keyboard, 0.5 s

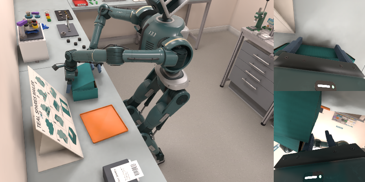R -186 824 1172, 28 -1 -96, 82 51 24, 38. L -344 873 1067, -23 97 -1, -27 -6 96, 110. Base. Camera 915, 5 64 77, 100 -8 0

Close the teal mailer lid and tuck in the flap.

R> d4 w1 L> a8 f8 s3 k5 q1 j7
